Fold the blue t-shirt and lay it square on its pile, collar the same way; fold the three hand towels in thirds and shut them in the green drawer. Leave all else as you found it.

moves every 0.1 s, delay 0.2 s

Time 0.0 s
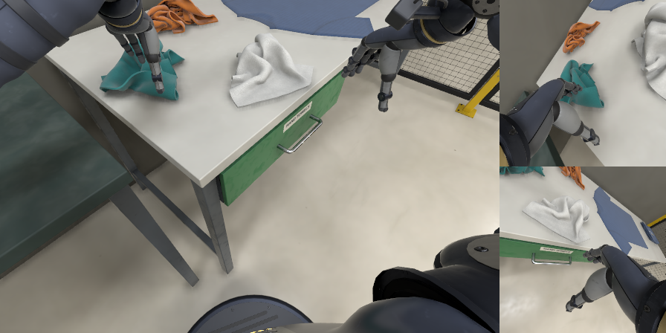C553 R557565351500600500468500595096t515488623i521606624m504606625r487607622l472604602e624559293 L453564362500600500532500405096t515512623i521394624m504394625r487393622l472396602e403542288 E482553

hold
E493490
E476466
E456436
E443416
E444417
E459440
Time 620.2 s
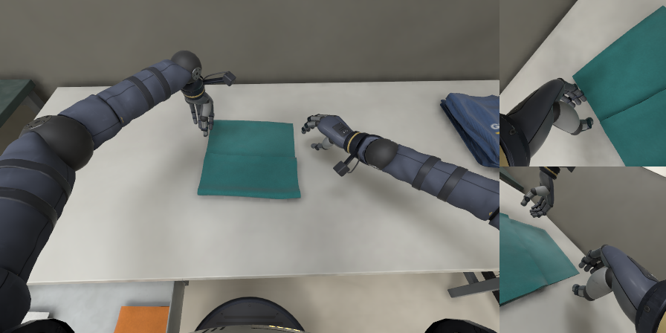C555 R547630373469584545452445569037t515521625i521573625m504573625r488573622l473575609e622582275 L467631383498591459495459409037t515479624i521427625m504427625r487427622l472425609e423570313 E500554

hold
hold
hold
L500500499
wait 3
R498499504498503499500 L500500503502500500500
R497498509496505498500 L501500507503500500500
R495497513494506498500 L501500510505500500500
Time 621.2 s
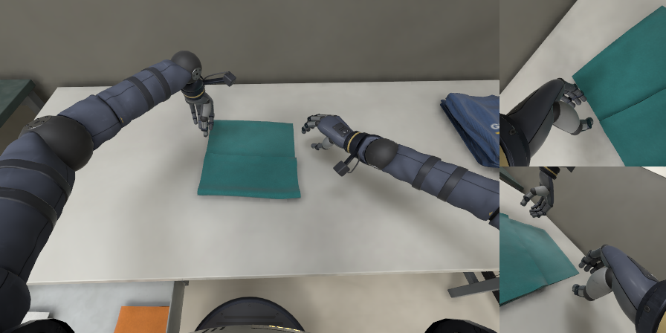C555 R547630373469584545452445568037t515521625i521573625m504573625r488573622l473575609e622582275 L467631383498591459495459409037t515479624i521427625m504427625r487427622l472425609e423570313 E500554

R494498515493508497500 L501500513506500499500
R493498516493509496500 L501500513507500499500
R493497516493510496500 L502500512507500500500
R493498516492510496500 L502501512507501500500
R493498516492509497500 L502501512507501500500
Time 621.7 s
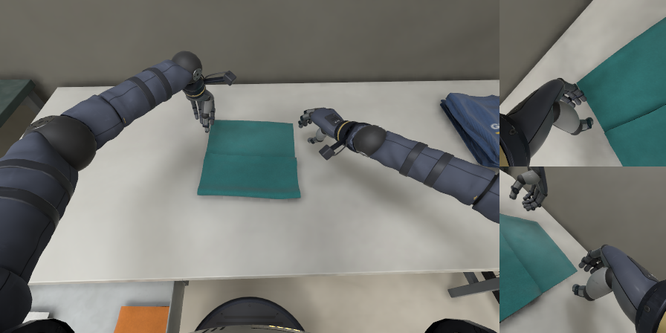C555 R545630380479590539459456580037t515521625i521573625m504573625r488573622l473575609e617581283 L467631389499595468495468405037t515479624i521427625m504427625r487427622l472425609e424570313 E500554

R492499516493509497500 L501501511507500500500
R492499515493509496500 L501501511506500499500
R492500515493509497500 L501501510506500499500e501499501
R492502515493510498500 L502502510506500500500
R492504515492510498500 L502504510506500500500
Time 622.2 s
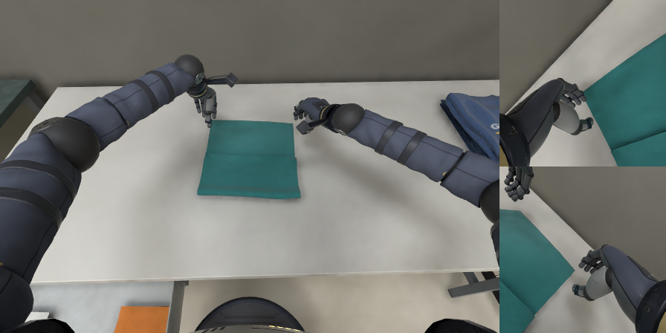C555 R541629389492596527474472592037t515521625i521573625m504573625r488573622l473575609e604581296 L468632397499598481494481402037t515479624i521427625m504427625r487427622l472425609e425571313 E500554

R491506516492509498500 L502505510506500500500
R491509516493509499500 L501506509506500500500
R491511514493510499500 L502508508505500499500
R492511513493510498500 L502509508505500499500
R493513511493509499500 L501510508506500500500
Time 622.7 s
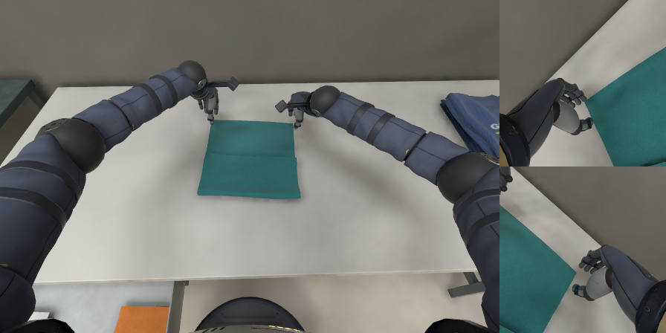C555 R537633396497599514489486598037t515521625i521573625m504573625r488573622l473575609e593581303 L469634402499600491494491401037t515479624i521427625m504427625r487427622l472425609e427572313 E500554

R495516508495508499500 L501513506505500500500
R496517506497506499500 L501515505504500500500
R497516504498504500500 L500514504
R499512503498502500500 L500511502502500500500
R500506501499501500500 L501505501
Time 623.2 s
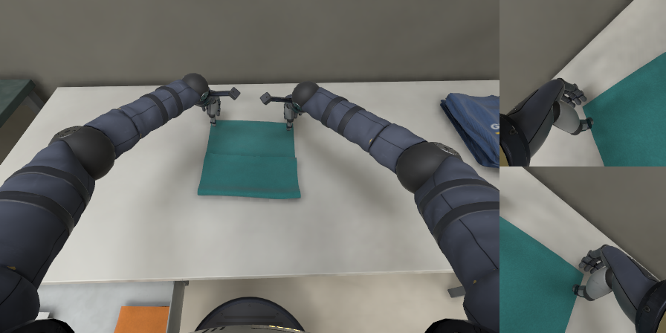C555 R534641402501600503504497600037t515521625i521573625m504573625r488573622l473575609e577582309 L470641406500600500494500400037t515479624i521427625m504427625r487427622l472425609e430576312 E500554

L500501500
hold
hold
hold
R500502500 L500501500
